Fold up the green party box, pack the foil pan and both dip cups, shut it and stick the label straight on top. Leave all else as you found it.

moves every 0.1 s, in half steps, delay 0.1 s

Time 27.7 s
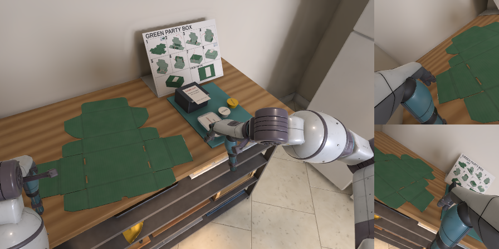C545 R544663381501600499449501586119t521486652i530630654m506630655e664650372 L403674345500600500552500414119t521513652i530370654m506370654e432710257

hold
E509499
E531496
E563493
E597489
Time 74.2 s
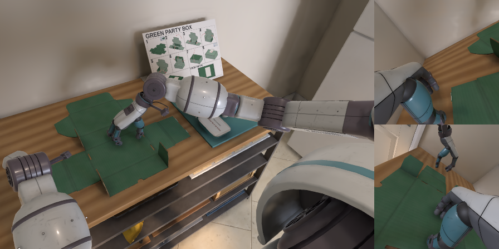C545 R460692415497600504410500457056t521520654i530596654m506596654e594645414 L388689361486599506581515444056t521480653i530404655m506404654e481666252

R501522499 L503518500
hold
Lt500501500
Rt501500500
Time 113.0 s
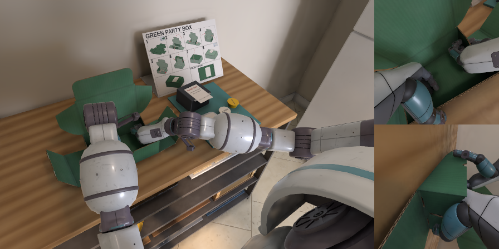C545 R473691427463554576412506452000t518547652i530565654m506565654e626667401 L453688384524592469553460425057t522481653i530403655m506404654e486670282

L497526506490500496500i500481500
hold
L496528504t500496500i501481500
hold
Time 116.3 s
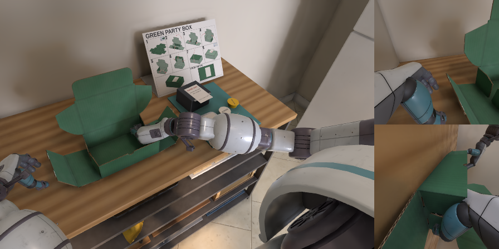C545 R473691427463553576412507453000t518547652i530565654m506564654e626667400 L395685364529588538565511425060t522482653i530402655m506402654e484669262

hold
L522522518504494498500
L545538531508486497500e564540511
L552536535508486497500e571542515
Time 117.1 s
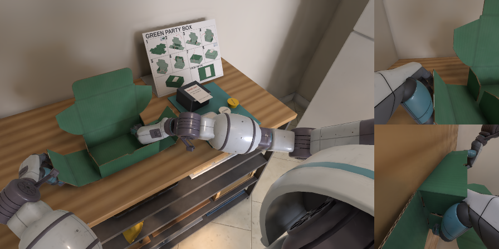C545 R473691427463553576412507453000t518547652i530565654m506564654e626667400 L406691371526585547573514434060t522482653i530402655m506402654e499678265

L515490516499494499500
L513482515499496501500
L516478515497496503500
L520476519499494504500
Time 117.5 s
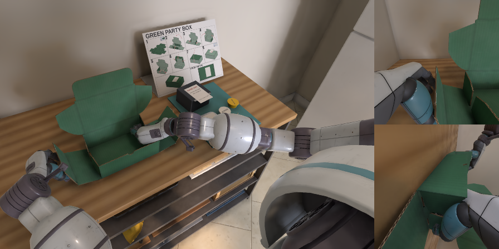C545 R473691427463553576412507453000t518547652i530565654m506564654e626667400 L410688374524584548576514437059t519482653i530402655m506402654e502679266

L526476525500494506500t504502501
L532480527502494510500t506502501
L535480530502494513500t506502501
L538482530505496515500
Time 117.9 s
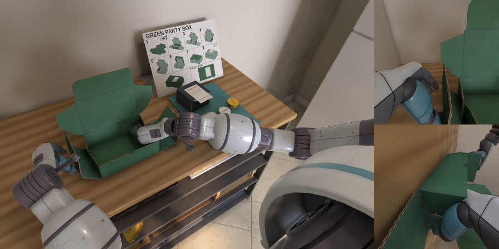C545 R473691427463553576412507453000t518547652i530565654m506564654e626667400 L415681377517586549578518440060t519482653i530402655m506402654e506681268

L536482528509500519500t504501500
L533488526514510524500
L532492524517522529500
L526496522514536535500e481490441
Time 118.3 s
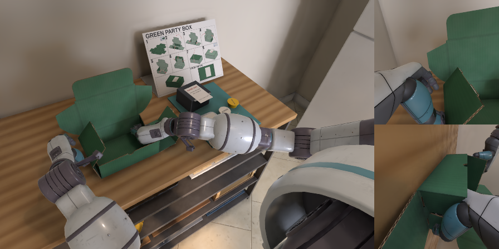C545 R473691427463553576412507453000t518547652i530565654m506564654e626667400 L423677383506584554573533440061t522483653i530402655m506402654e514684266

L520496519510548542500t501500500e445474430
L518498522502552548500
L516502523493550554500
L512504525492548558500
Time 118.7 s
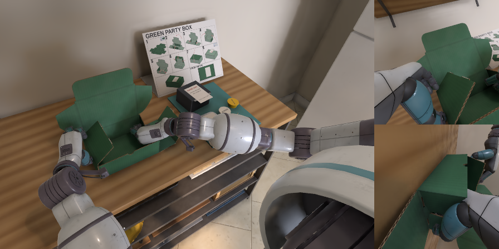C545 R473691427463553576412507453000t518547652i530565654m506564654e626667400 L428674387497581558536555425061t522483653i530402655m506402654e504679253

L509508525494546560500e434460477
L507512525495546561500e444466489
L507518525494546562500t500499500e449468496
L504522523494546562500t499499500e452470502
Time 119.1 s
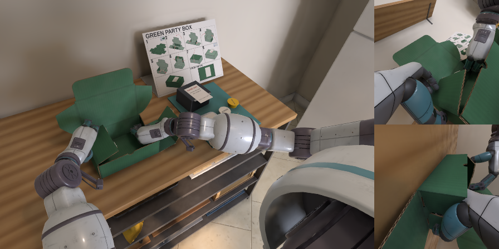C545 R473691427463553576412507453000t518547652i530565654m506564654e626667400 L431675392480579557481554418061t523483653i530402655m506402654e490670247

L504526520494546560500t498499500e461474504
L502532515498544555500
L498534511499538548500
L497526509500524530500
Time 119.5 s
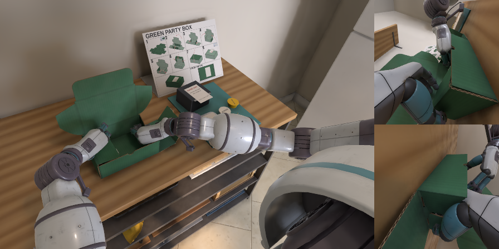C545 R473691427463553576412507453000t518547652i530565654m506564654e626667400 L432679396466568564435532431060t522482653i530402655m506402654e481665247

L495512506
hold
hold
L490520505499504504500t500498500m500502500
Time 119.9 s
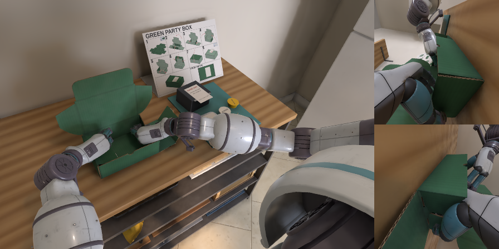C545 R473691427463553576412507453000t518547652i530565654m506564654e626667400 L431681396464564568424523439060t522482653i530402654m506402654e480664248

L486532506499508507500t500495500m500505500
L486532506495506506500
L487524505493502504500t500496500m500505500
L489518503492500503500t500496500m500505500
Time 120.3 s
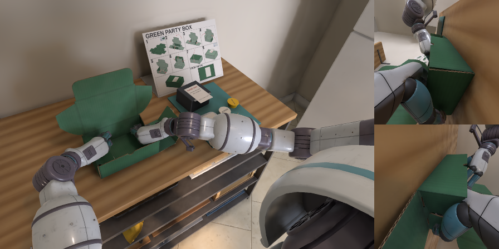C545 R473691427463553576412507453000t518547652i530565654m506564654e626667400 L430685397464563569421519442055t522479653i530401654m506406654e479664250

L490516502490500505500m500505500
L490514502490500505500t500496500m500505500
L490516502490500505500t500496500m501500500
L489514503490500505500m500499500
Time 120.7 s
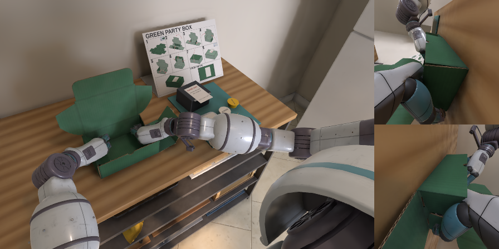C545 R473691427463553576412507453000t518547652i530565654m506564654e626667400 L428688396462566565420513441048t522475653i530401654m506411654e477662250

L489512503492500503500t499496500
L490510502492500503500t499496500
L492508500492500503500t500496500
L492508500490500502500t500496500
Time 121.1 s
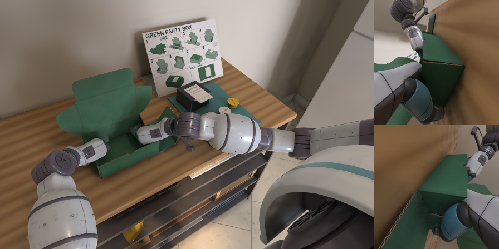C545 R473691427463553576412507453000t518547652i530565654m506564654e626667400 L427689396460568561420507440044t521470653i530401655m505410654e475660251

L492508500t500496500
hold
L496508502499500499500t500497500m500501500
L496508502501500496500t500497500
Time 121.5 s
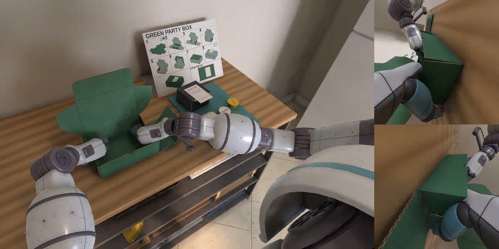C545 R473691427463553576412507453000t518547652i530565654m506564654e626667400 L426690395460570559420504440039t522465653i530402655m505409655e473659251

L494506503503500494500
L494506503503500494500t500497500m501501500
L493506504501500496500t500497500
L494506503t500497500
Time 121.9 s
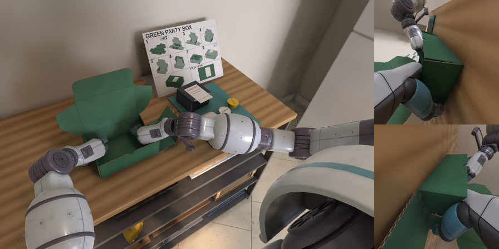C545 R473691427463553576412507453000t518547652i530565654m506564654e626667400 L426690395462570560420507441037t522462653i530402655m505408655e474659251

Lt500497500
Lt500497500
Lt499497500
Lt499497500
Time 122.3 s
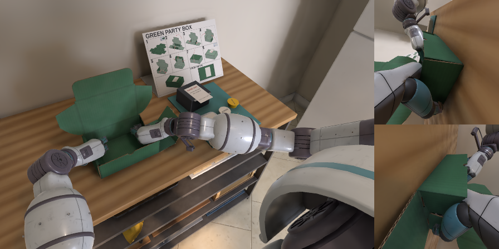C545 R473691427463553576412507453000t518547652i530565654m506564654e626667400 L426690395463571560420508441033t522458653i530402655m506408655e474660252

Lt500497500
Lt500497500
Lt500500499i500501500
Lt501489496i500509499m500506498
Lt503478491i500516498m500510497
Lt503472488i500519496m500512496
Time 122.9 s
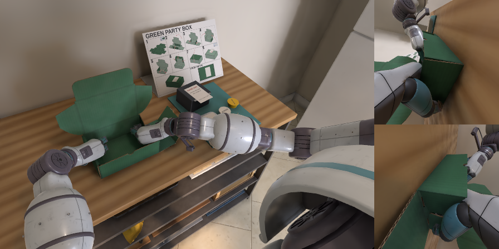C545 R473691427463553576412507453000t518547652i530565654m506564654e626667400 L426690395463571560420508441028t521454653i530404654m506409655e474660252

Li500515497m500510497
Lt503474489
hold
hold
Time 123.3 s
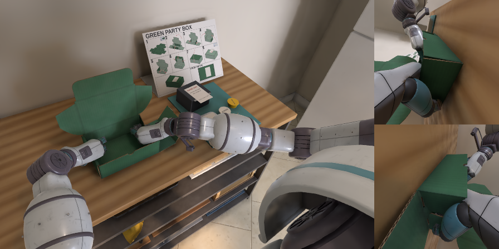C545 R473691427463553576412507453000t518547652i530565654m506564654e626667400 L425690395463571560420508440020t521451652i530410654m506412653e474659252

hold
hold
Lt503473488i499513497m501509498
Lt504472487i499514497
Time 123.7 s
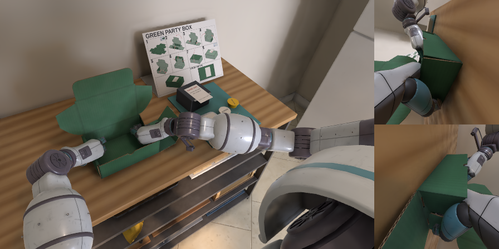C545 R473691427463553576412507452000t518547652i530565654m506564654e626667400 L425690395462571560420508440017t522450651i530412653m506414653e474659252

Lt504470486i500515496m500511497
Lt504469486
hold
hold
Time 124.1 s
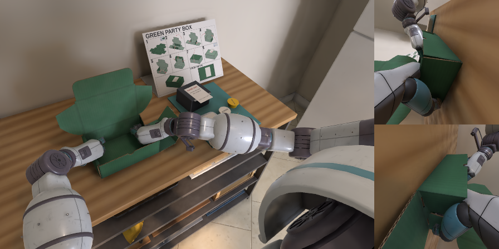C545 R473691427463553576412507452000t518547652i530565654m506564654e626667400 L425690395462571560420508440011t522448651i530417653m506417653e473659252

Li500509498
hold
hold
hold
hold
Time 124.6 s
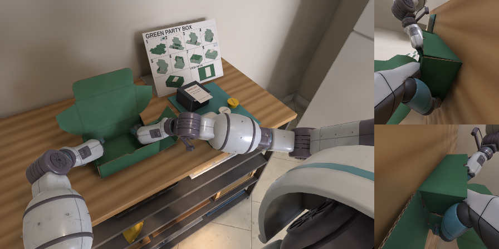C545 R473691427463553576412507453000t518547652i530565654m506564654e626667400 L424690394462571559421507440008t522447651i530419652m505418653e473659251

Lt503471486
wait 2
L503504506t503472486
L500504503
L497504503
L497504503t503471486i499511497m501510497
L499504501
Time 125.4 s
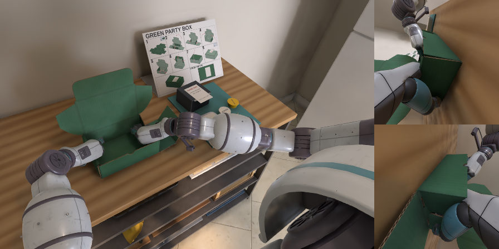C545 R473691427463553576412507453000t518547652i530565654m506564654e626667400 L424690394462571559421507440006t522445651i530419652m505418653e473659251

L496504502m501510497
Lt503471486m501510497
hold
Li500510497m500511497
L497504503t502472486
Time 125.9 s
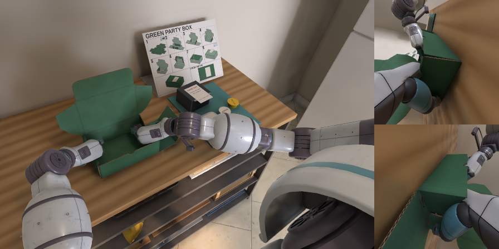C545 R473691427463553576412507453000t518547652i530565654m506564654e626667400 L424690394461571559421507439004t522444651i529420652m506418653e473659251

L497504503504502498500
L499506504510500504500
L500510506516498509500
L500514506517500511500
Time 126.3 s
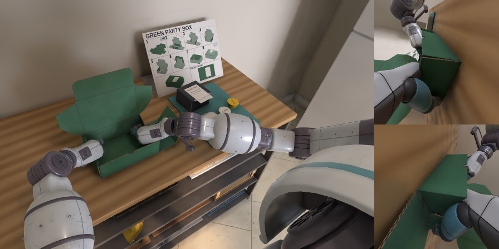C545 R473691427463553576412507453000t518547652i530565654m506564654e626667400 L424690394459569560422507438004t522444651i530421652m506418654e474660250

L500518506517502511500
L500524506519502512500
L500530506520502513500t503471485i500512496m500510496
L500534506522502515500
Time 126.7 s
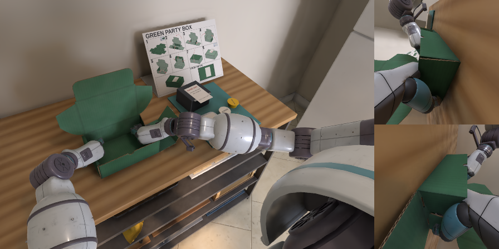C545 R473691427463554576412507453000t518547652i530565654m506564654e626667400 L424690394457567561423507437004t523444651i530421652m506418654e476661249

L500538506523504516500
L502544507524502509500
L503550506526498502500
R496532510509498505500 L504554504t499471485i499515496m500511496
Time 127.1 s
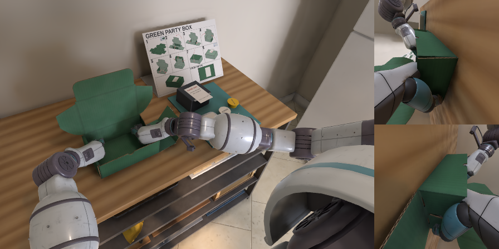C545 R473691427464554576412507453000t518547652i530565654m506565654e626667400 L423689395451561562420496440004t528443651i531419653m506418654e475660249

hold
hold
L506538503525492485500
L504520501519492488500
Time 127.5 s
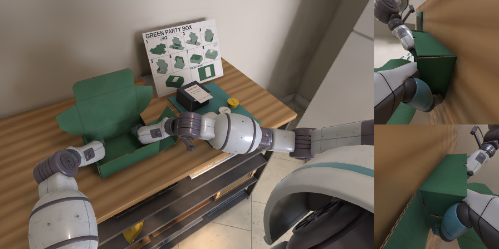C545 R473691427464554576412507453000t517547652i530565654m506565654e625667400 L423688395450561561419492442003t529442651i531418653m506419654e474659249

L504512504519494491500
L504506507516500504500
L504506507506506520500
L504512507499504518500
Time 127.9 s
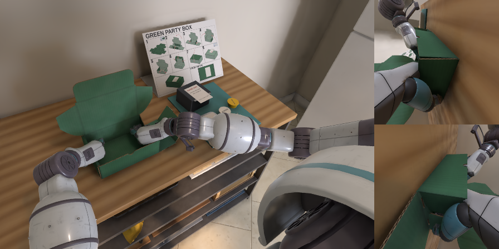C545 R472691427463554576412507452000t518547652i530565654m506564653e626667401 L423689394450563559422497438004t527442651i530418653m506418654e475660248

L503520506500502514500
L502528504
L502528504504500507500
hold
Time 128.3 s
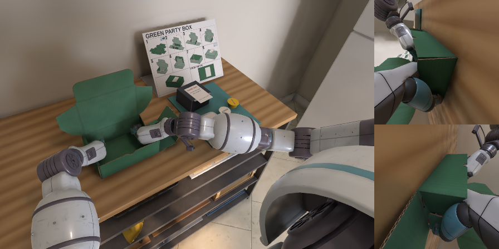C545 R473691427463554576412507452000t518547652i531565654m506564654e626667401 L423689394447562558421491439003t527442651i530418653m506419654e474659248

hold
Rt504518494i499489496m500494498
R499530510t501506498i500496499m500498499
Rt500499500i500500499m501500500
Ri500501500m500501500
Rt501500500m500501500
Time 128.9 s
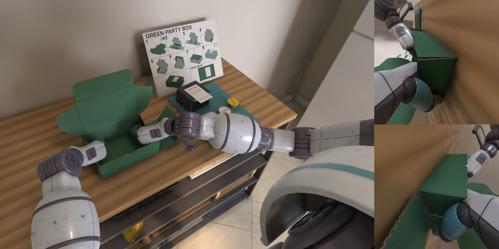C545 R473691427463554576412507452000t518545653i531566654m506565654e626667401 L424689394447562558421490439003t527442651i530419653m506419654e474659248

Ri500502500m500501500
R500526508t501498500i500504500m500503500
Rt502494500i500509500m500509500
Rt503489500i500515501m500513500
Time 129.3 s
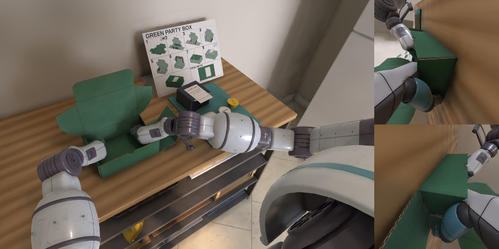C545 R473692427464555575412507452003t518544653i530567653m506567654e626666401 L424689394447562558421491439003t527442651i530419653m506419654e474659248

Rt503485500i499520501m500514501
Rt503483500i499522501m500512501
Rt502482499i499523500m500511500
Rt501482498i500521499m500511500
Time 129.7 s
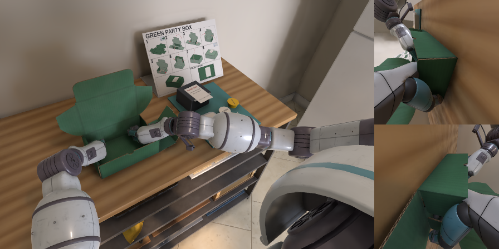C545 R473692427464555575412507452036t522528653i529585654m506583655e626666401 L424689394447562558421491439003t527442651i530419653m506419654e474659248

Rt501484498i501518499m500510500
Rt500490499i501512499
Rt499506501i501499501m500497500
Rt499521501i501487501m500492499
